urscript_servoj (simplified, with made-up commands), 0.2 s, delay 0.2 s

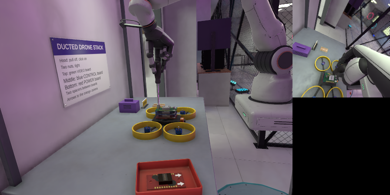R joints -21 20 86 -69 121 90, 568 70 1140, 2 1 -100, -31 -95 -2, 24, tips 21 43 176, 34 84 178, 9 91 177, -14 61 80, -31 59 72. Torso joints 562. Base. Camera 383 887 1215, 28 -93 -25, -96 -27 -8
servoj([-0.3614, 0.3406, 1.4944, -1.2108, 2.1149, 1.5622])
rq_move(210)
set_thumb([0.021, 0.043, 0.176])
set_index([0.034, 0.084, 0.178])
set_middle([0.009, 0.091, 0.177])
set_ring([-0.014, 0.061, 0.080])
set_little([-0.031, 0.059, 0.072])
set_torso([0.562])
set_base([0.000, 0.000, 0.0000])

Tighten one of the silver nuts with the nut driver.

servoj([-0.2542, 0.5382, 1.2211, -1.2891, 2.6240, 1.6909])
rq_move(237)
set_thumb([0.026, 0.071, 0.166])
set_index([0.031, 0.069, 0.173])
set_middle([0.008, 0.077, 0.172])
set_ring([-0.014, 0.062, 0.079])
set_little([-0.030, 0.059, 0.073])
set_base([0.000, 0.000, 0.0002])
